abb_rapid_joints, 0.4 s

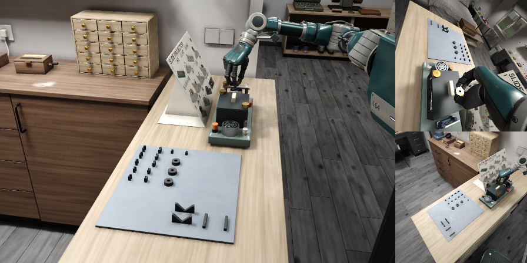R joints 118 109 -111 99 111 -71 -51, 368 -489 184, 2 1 -100, 78 63 2, 18, tips 15 31 125, 24 62 126, 6 64 126, -11 43 56, -22 42 51. Torso joints 772. Base. Camera 672 781 695, -11 -87 -49, -99 12 2
MoveAbsJ [118.0,109.1,-110.8,98.8,110.7,-71.4,-51.5], vmax, fine, tool0;
g_MoveTo 17.8;
Set_thumb [15.4,30.5,124.7];
Set_index [23.9,62.4,125.7];
Set_middle [5.8,64.3,125.5];
Set_ring [-10.6,42.8,56.1];
Set_little [-21.9,41.7,51.0];
Set_torso [772.4];
Set_base [0.0,0.0,0.0];

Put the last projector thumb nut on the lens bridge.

MoveAbsJ [121.3,106.7,-109.2,77.7,116.1,-91.1,-78.2], vmax, fine, tool0;
g_MoveTo 2.8;
Set_thumb [16.6,45.3,120.5];
Set_index [22.6,54.8,123.5];
Set_middle [6.3,57.3,122.7];
Set_ring [-10.8,43.1,55.9];
Set_little [-21.1,40.9,51.4];
Set_base [-0.1,0.2,0.0];
